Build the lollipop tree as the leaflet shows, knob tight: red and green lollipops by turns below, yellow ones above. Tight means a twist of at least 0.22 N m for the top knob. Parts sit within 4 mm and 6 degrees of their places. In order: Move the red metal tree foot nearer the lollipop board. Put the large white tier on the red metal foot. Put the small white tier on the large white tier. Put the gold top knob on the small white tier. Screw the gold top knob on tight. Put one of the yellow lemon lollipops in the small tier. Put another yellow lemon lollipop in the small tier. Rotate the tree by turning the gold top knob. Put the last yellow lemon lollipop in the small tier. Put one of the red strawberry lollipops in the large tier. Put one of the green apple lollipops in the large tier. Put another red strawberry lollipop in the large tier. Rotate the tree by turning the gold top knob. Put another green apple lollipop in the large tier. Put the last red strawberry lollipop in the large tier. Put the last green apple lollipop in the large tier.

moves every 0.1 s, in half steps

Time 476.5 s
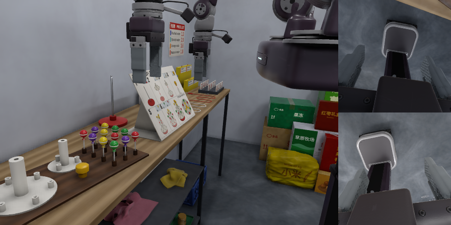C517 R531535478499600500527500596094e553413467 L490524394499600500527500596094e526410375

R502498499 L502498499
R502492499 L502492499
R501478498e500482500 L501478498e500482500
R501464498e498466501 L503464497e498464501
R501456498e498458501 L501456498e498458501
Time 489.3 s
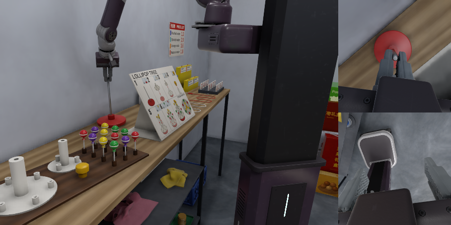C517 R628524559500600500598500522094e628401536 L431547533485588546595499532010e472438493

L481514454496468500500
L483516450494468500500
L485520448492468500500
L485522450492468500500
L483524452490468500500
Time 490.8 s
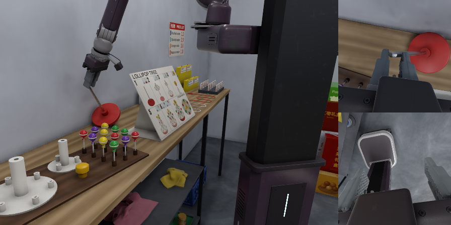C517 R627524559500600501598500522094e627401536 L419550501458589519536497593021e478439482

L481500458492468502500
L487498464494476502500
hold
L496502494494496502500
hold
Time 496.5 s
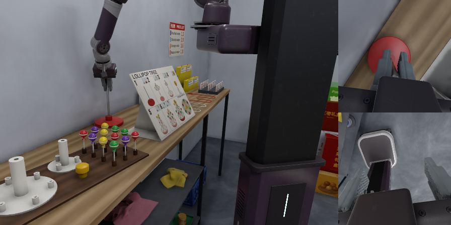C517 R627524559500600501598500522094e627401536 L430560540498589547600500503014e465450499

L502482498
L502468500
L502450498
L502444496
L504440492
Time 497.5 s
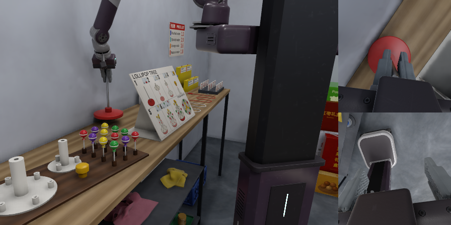C517 R627524559500600501598500522094e628401536 L430550541499588547600500503014e467441498

hold
hold
L506484494
L508484492
L508484492
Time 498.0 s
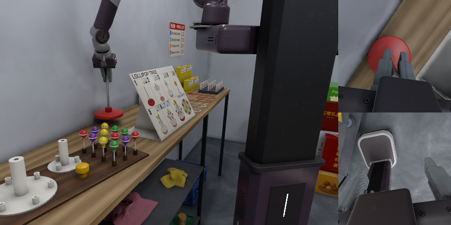C517 R627524559500600501598500522094e628401535 L430549540499589546600500503014e467440497

hold
hold
hold
L500486480500492500500
L495486464500484500500
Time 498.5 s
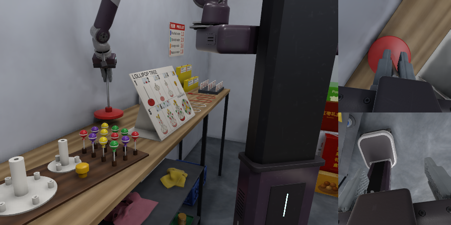C517 R627524559500600501598500522094e628401536 L430549539497588547600500506014e467440497

L491488452500480500500
L491488442498476500500
L489488440498474500500
L489488438500472500500
L487488436500472500500
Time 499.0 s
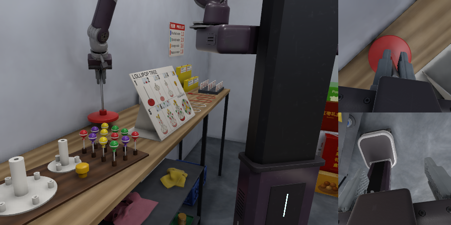C517 R627524559500600501598500522094e628401536 L426549526488589545596500526014e466437488

L487488436500472500500
L489490436500472502500
L489488438500472500500
L489488436500470500500
Re498500502 L489490438498472500500e509506470
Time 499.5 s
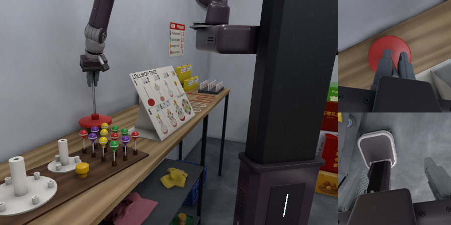C517 R627524559500600501598500522094e628401536 L420549507474588539584500555014e467436479

L491496444498476500500e504510474
L495502454500480500500
L500510472500488500500
L504516490
L506514498
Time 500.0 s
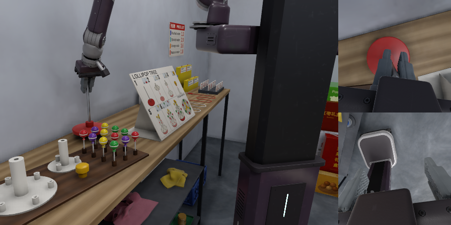C517 R627524559500600501598500522094e628401536 L418555498469589535575500567014e467441475

L506506498
L506502496
L508504496
L508506496
L508504496
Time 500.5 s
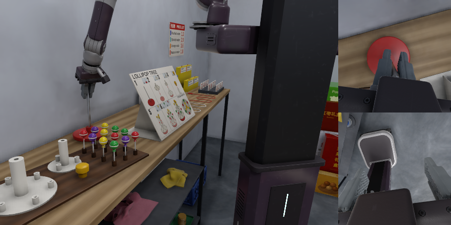C517 R627524559500600501598500522094e628401536 L417560498469588535575500566014e466446475

L508498496
hold
hold
L506506502500498502540
L506506502500498502540
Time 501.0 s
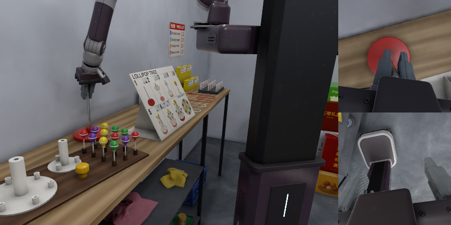C517 R627524559500600501598500522094e628401536 L417560498468588536574500567026e466447474

L506506500498500498536
hold
L506498496
L510478490
L518458484
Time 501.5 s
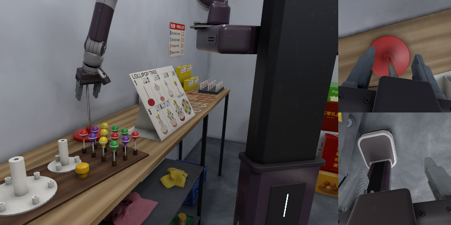C517 R627524559500600501598500522094e627401536 L418559497469588535574500567062e466446474

L526442474
L535436465
L547444449496502496500
L559458435492502492500
L563464431492502492500
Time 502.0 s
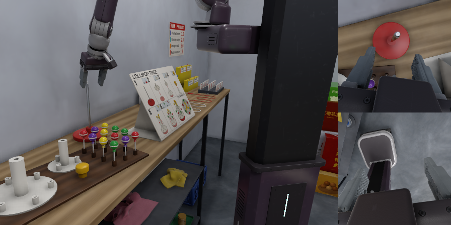C517 R627524559500600501598500522094e627401536 L428545486471590532575500566062e473429467

L561466435492502492500
L551474447494502494500
L539482463496502494500
L522492480
L508498492
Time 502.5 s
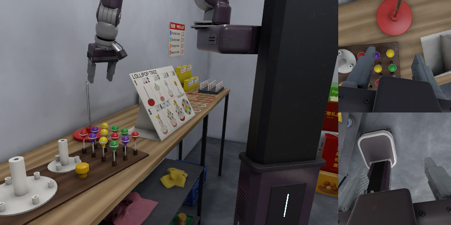C517 R627524559500600501598500522094e627401536 L439539473475592529576500565062e478421460

L504500498
hold
hold
hold
L502498500
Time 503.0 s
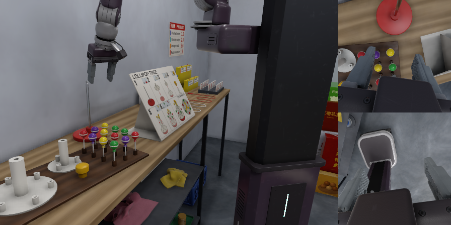C517 R627524559500600501598500522094e627401536 L439539473476593529576500565062e478421460

L500500502
hold
hold
hold
L496506480500486504496
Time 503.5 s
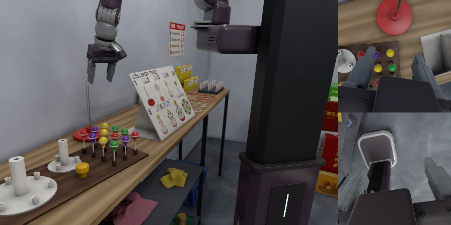C517 R627524559500600501598500522094e627401536 L439539473476593529576500565062e478421460

L491514458500474506500
L487518448500468506500
L485520444500464506500
L485520444498462506500
L487520444498462506500
